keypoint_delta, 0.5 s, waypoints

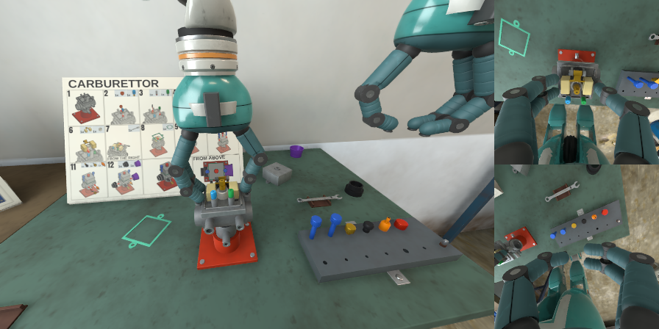R 200 64 206, 0 100 1, 98 0 -20, 19, tips 0 -19 130, 12 17 131, -12 17 131. L -37 147 201, 1 100 0, 99 -1 16, 52, tips 0 35 146, 12 -34 147, -12 -34 147. Base. Head -9 29. Camera 283, 0 48 88, 100 0 0

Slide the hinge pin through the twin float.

R500500500496500501504500499t500499500i500501500m500500500 L500488500505500500495500500t500502500i500497500m500497500 E501500
